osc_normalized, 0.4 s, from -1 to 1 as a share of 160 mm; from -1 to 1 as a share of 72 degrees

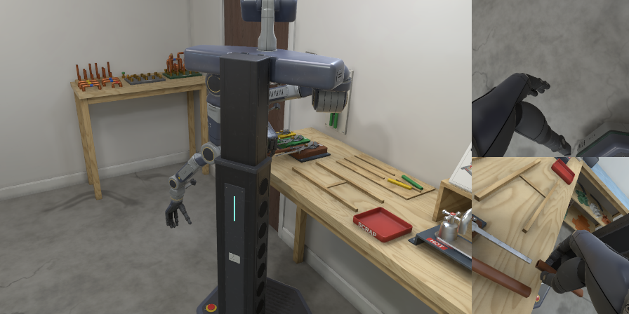R 230 75 912, 0 0 -100, -51 -86 0, 4, tips 15 34 125, 16 60 125, 7 45 62, -10 43 56, -22 42 50. L 107 469 495, -9 -47 -88, -15 -87 48, 96, tips 15 12 123, 21 -106 124, 4 -106 125, -13 -107 122, -28 -104 102. Base. Camera -1210 -629 1612, 78 47 -41, 52 -86 0

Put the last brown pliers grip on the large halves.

[-0.008, -0.008, -0.048, 0.005, 0.007, 0.020, 1.00, 0.000, 0.000, 0.000, 0.000, 0.000, 0.000, 0.000, 0.000, 0.000, 0.000, 0.000, 0.000, 0.000, 0.000, 0.000, 0.000, 0.000, 0.000, 0.000, 0.000, 0.000, -1.00, 0.000, 0.000, 0.000, 0.000, 0.000, 0.000, 0.000, 0.000, 0.000, 0.000, 0.000, 0.000, 0.000, 0.000, 0.000, 0.000, 0.000, 0.000]
